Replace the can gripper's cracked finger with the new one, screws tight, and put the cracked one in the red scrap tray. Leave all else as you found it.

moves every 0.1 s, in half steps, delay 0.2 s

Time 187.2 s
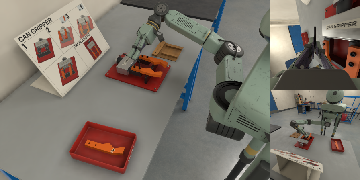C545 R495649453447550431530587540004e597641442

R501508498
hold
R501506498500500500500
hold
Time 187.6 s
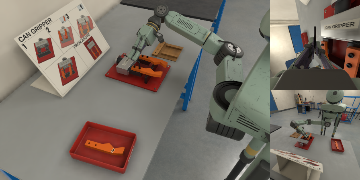C545 R495649453447550431530587540004e597642442

hold
R499498497
R499494497
R499496497500500500500
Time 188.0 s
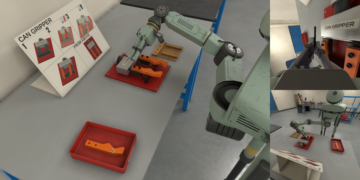C545 R495649453447550431530587540004e597642442

R501502498
R500506500
R500508500
hold
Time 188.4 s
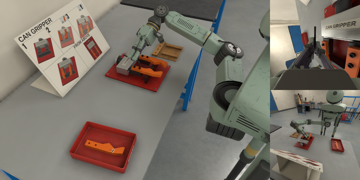C545 R495649453447550431530587539004e597642442

hold
R501500503
R503494504
R501496503
R502502501
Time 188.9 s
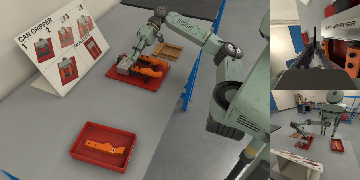C545 R496649453447550431530587539004e597642442

R500508500
R500508500
R500508500
hold
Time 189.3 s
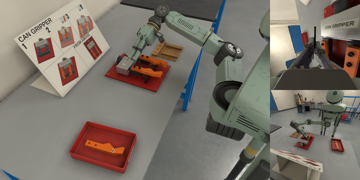C545 R496649453447550431530587539004e597643442

hold
R498500499
R499494497
R499496497
R500502500
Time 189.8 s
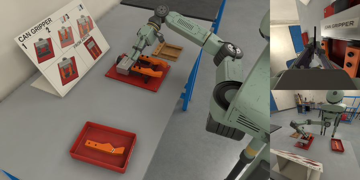C545 R496649453447550431530587540004e597643442

R500508500
R498508499
R498508499
hold
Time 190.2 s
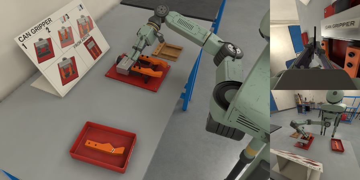C545 R496649453447550431530587539004e597643442

hold
R504506502502512501500
R506506505502524501500e548504483
R508506506502528501500e554502480
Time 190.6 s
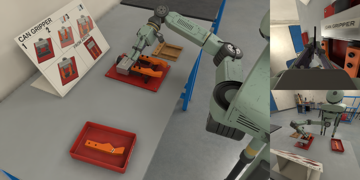C545 R496649453445549433532587538004e598644441

R508506506503528499500e553504477
R508506506503530499500e554504475
R509506504500526500500e550502475
R506504501500514500500e527500486
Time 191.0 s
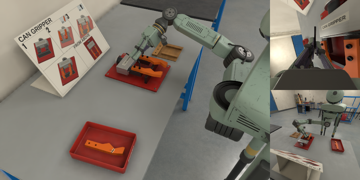C545 R497650454431549446539587531004e610644436

hold
hold
R498502499499494497500
R496502498501490498500
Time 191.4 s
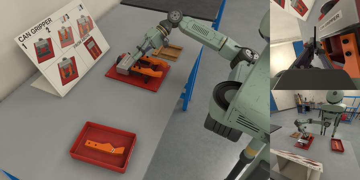C545 R498650455428549451540587528004e613644435

R496502498500488500500
R497502496500490500510
hold
hold
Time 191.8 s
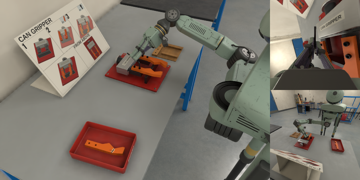C545 R497650454432549446539587531004e610644437

R500500500500498500500
hold
R499502502505500494500
R498502499510500485500
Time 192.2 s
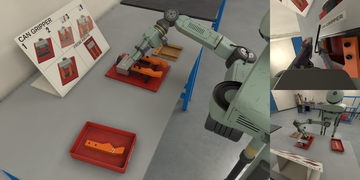C545 R497650454433550444538587532016e609644437

R496502498517498473500
R496504498525496461500e469408509
R496504498531494449500
R495504496536494444500
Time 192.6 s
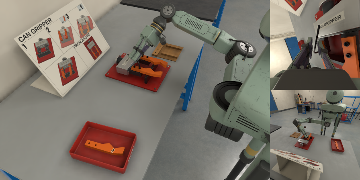C545 R497651454449572453556569545016e605632438

R495504497539496443500e428386497
R495504497539496441500e419402494
R497500496537496447500e417436498
R496502498532496453500
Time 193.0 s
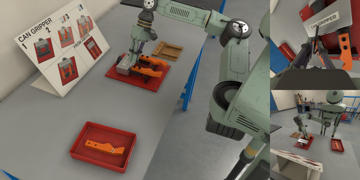C545 R496652453481594471574532559016e590609439

R497500501523498467500
R500500500514498480484
hold
R500500500503500499500
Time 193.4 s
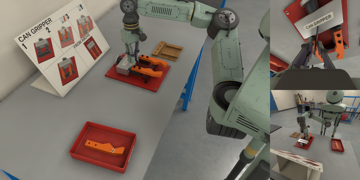C545 R496652453508599489577501564014e578602438

hold
hold
hold
hold
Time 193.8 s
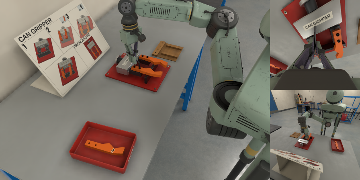C545 R496652453508599490577500563004e578601437

hold
hold
hold
R502496496512500508500e522504500
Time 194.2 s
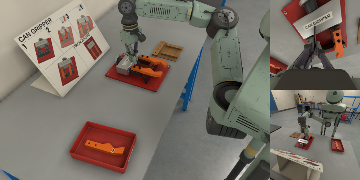C545 R496652453508599489577501563003e578601437

R503492493522500515500e543510498
R504488495516500512500e534508499
R501486498503498504500e509502500
R498486499498490499500e496498500
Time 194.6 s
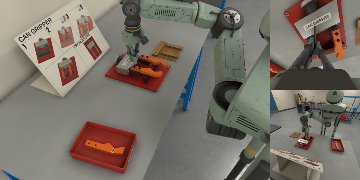C545 R496650452500600501577500563003e584603437

R495486496500478500500
R492490489500458500500
R487496485500438500500
R487502481500420500500e489520510
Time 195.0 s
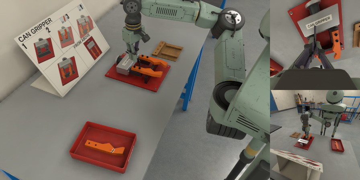C545 R495648451500600500566500575003e583603438

R488502474500412500500e490514506
R494500475500416500500e494506504
R499500479500430500500e498508504
R501504485498448499500e497512505
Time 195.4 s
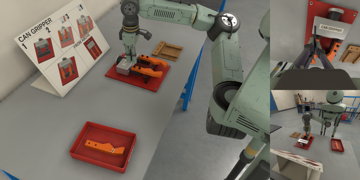C545 R493648447500600500512500599003e581606439

R500508491498468499500e497514505
R500506496500484500500e499506502
hold
R501500498
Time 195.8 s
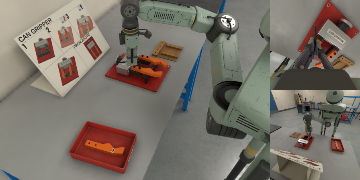C545 R493649444500600500484500599003e581609440

hold
R500502500500502500500
R499504502500510500500
R498508504500518500500
R498508504500514500500
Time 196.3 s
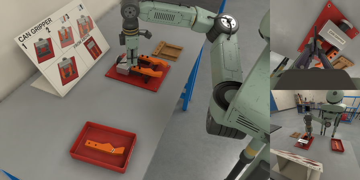C545 R493649444500600500485500599003e581609440

R500508500500502500500
R501506494500480500500
R503504490500466500500
R503500495500484500500
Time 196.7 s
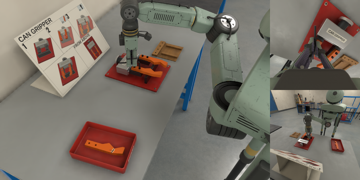C545 R493651444500600500490500599003e581610440

R499500502500508500500e501494498
R500500504498514499500e502490496
hold
hold
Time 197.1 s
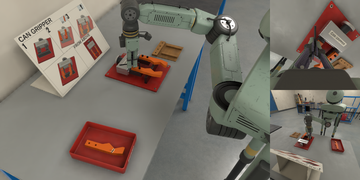C545 R493651444500600500483500599003e581609440

R500500500500500500500
hold
R499500502500508500500
R500502504500518500500
R499502511500534500500
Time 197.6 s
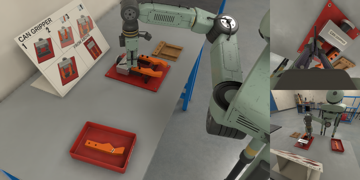C545 R493651444500600500485500599003e581609440

R501502516500550500500
R504502520500560500500e508482493
R506502520502566501500e510476489
R510502520502568501500e511478490
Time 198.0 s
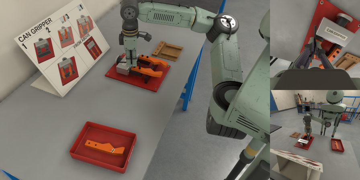C545 R493651447500600499519501598003e581607439

R512502521502568501500e513482491
R515502519500570500500e515486492
R518502518500570500500e513506500
R521500517501572498500e515508501
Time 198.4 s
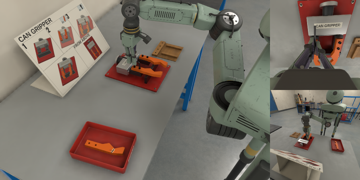C545 R494651450500600499557501582003e583603438

R523500513503570499500e519494493
R526500510503572499500e522488491
R527500509501572498500e523506498
R529500505501572498500e521504497
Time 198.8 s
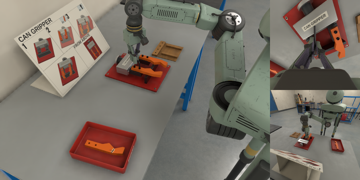C545 R498651453499600500589501546003e586604437

R529500500501572498500e522490491
R530500497499574497500e524484487
R530500492499572497500e522502495
R529500490499572497500e522504495
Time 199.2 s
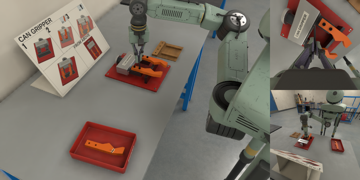C545 R502651454499600500600501498003e591603436

R529500485499574497500e521488488
R529500481499574497500e520492490
R526500477497574496500e518504495
R523500476497568496500
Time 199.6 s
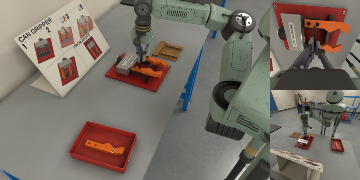C545 R506651453498600501587502451003e595604435

R519500474497564496500
R516500477497548496500
R512500479497534496500
hold
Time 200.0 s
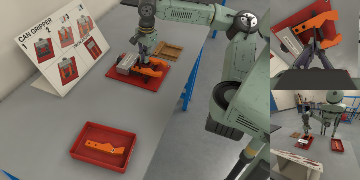C545 R509651451499600501558502419004e598602433

hold
R507500486496508498500
hold
R506500487496504498500
R501500494497486496500
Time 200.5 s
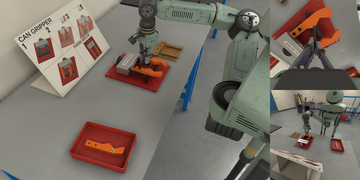C545 R509651450499600501552502414004e598602433

R496500503497468496500
R496494505498472499500
R496488503499484502500
R494486504500484500500e494494499
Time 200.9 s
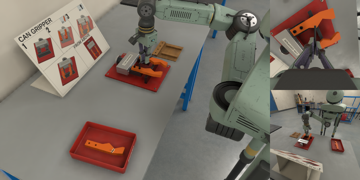C545 R509651451500600500564500423003e596604434

R490488506500472500500e487498505
R481492511500448500500e479512512
R475496515500424500500e471526519
R469500514500406500500e463532522
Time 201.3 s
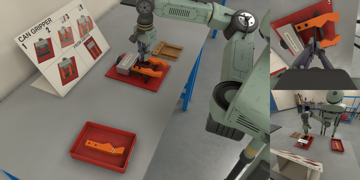C545 R507648452500600500580500439003e594604436

R466500510500396500500e461530521
R462502504502390501500e457528519
R463500498502390501500e460518514
R465500490500392500500e467496504
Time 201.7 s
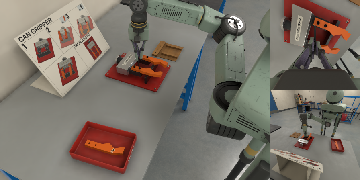C545 R499648455500600499600500509003e585611440

R468500484500394500500e472496502
R472500480502392501500e472510507
R477500478502392501500e484498501
R482500473500390500500e487492498
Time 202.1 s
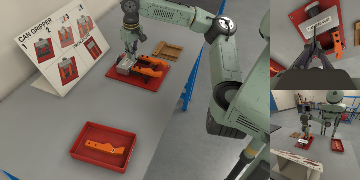C545 R492648452500600500563500578003e579612441

R488498470498394499500e489508504
R495500469498392499500e500500500
R503500470499392502500e505496498
R509500471499392502500e512496497
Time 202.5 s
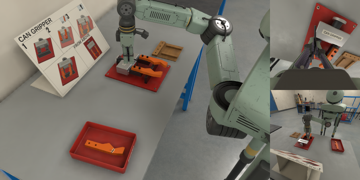C545 R490648446500600500487500599003e576611442

R514500476500392500500e514498498
R518500480500392500500e516502499
R521500484498392499500e521498497
R525500490498392499500e524498496
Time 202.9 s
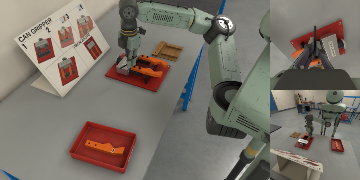C545 R492648440500600500420500560003e580611441

R527500495500392500500e527496495
R528500502500392500500e526504497
R529498509500392500500e527500495
R524500514500402500500e523508498
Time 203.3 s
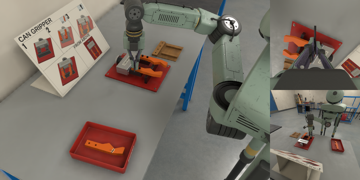C545 R498648439500600500401500484003e585611440

R519500516500412500500e520496494
R514506513500432500500e514492494
R509508509500458500500
R503506504500480500500
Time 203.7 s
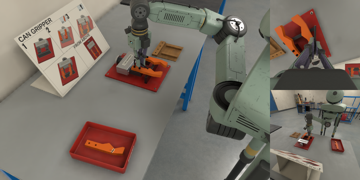C545 R502648442500600500430500429003e590610439

hold
R500500500
hold
hold
R500504500
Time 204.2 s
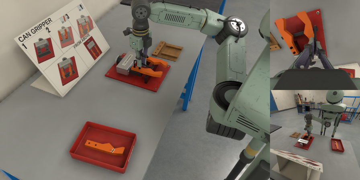C545 R503649442500600500436500423003e590612439

R499508502502498501500
R499510502
R500508500500500500500
R498506499500508500500
